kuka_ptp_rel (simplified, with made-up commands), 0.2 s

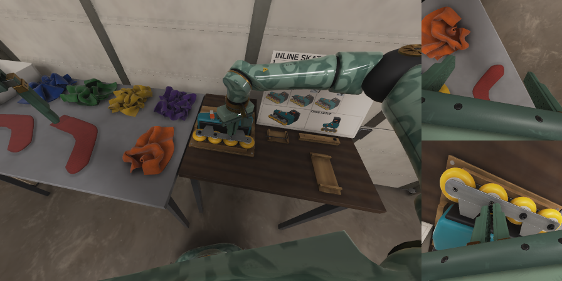R joints 102 32 -105 97 -117 91 -159, 505 -147 894, 0 -1 -100, -29 96 -1, 6. L joints 146 66 -116 118 155 -121 117, 398 320 1108, 0 0 -100, -45 89 0, 110. Torso joints 289. Base. Camera 160 -12 1316, 60 -10 -80, -16 -99 0

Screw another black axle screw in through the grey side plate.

R: PTP_REL {A1 -0.47, A2 -0.07, A3 -0.19, A4 -0.03, A5 -0.27, A6 -0.48, A7 0.34}
R: GRIP(0.4)
L: PTP_REL {A1 -0.03, A2 0.04, A3 0.00, A4 -0.03, A5 -0.02, A6 -0.01, A7 -0.06}
